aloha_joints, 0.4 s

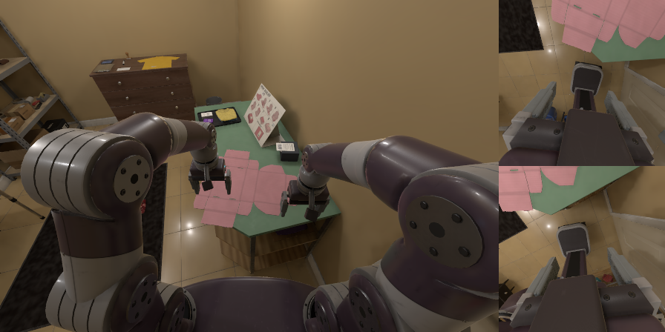R joints -8 -1 1 131 0 49 8, 314 -154 1108, 0 0 -100, 0 -100 0, 94. L joints -11 5 15 105 0 55 11, 395 121 1109, 0 0 -100, 0 -100 0, 94. Torso joints 741. Base. Head 0 47. Camera 20 -1 1618, 69 0 -73, 0 -100 0
[-0.197, 0.088, 0.258, 1.841, -0.001, 0.957, 0.197, 1.00, -0.142, -0.024, 0.016, 2.293, 0.001, 0.858, 0.141, 1.00, 0.741, 0.000, 0.000, 0.000, 0.004, 0.813]

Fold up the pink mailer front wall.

[-0.196, 0.089, 0.257, 1.839, 0.000, 0.957, 0.196, 1.00, -0.142, -0.022, 0.016, 2.291, 0.000, 0.859, 0.142, 1.00, 0.741, 0.006, 0.092, -0.131, 0.004, 0.813]
